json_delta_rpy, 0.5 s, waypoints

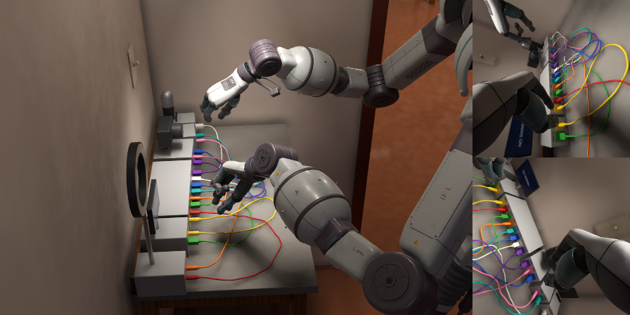R 732 -168 208, 35 -31 -88, 77 63 8, 10, tips 21 36 153, 23 80 155, 9 54 93. L 649 143 120, 49 29 -83, -58 81 -6, 7, tips 21 -38 153, 23 -78 155, 9 -54 93. Base. Camera 327 1274 1084, 19 -80 -57, -98 -21 -4

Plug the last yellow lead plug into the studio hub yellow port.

{"right": {"position": {"x": -0.3, "y": -3.6, "z": -0.1}, "rotation": {"roll": -0.3, "pitch": 0.1, "yaw": -0.4}, "thumb": {"thumb_x": 0.1, "thumb_y": 0.7, "thumb_z": 0.0}, "index": {"index_x": -0.4, "index_y": 0.3, "index_z": 0.0}, "middle": {"middle_x": -0.1, "middle_y": 0.0, "middle_z": 0.4}}, "left": {"position": {"x": -18.4, "y": 19.4, "z": 33.3}, "rotation": {"roll": -8.2, "pitch": 14.6, "yaw": 13.7}, "grip": 0.08, "thumb": {"thumb_x": 0.1, "thumb_y": 1.3, "thumb_z": 0.0}, "index": {"index_x": -0.6, "index_y": -1.2, "index_z": 0.0}, "middle": {"middle_x": 0.0, "middle_y": 0.0, "middle_z": 0.1}}, "base": {"forward": 0.0, "left": 0.1, "turn_left": 0.0}}
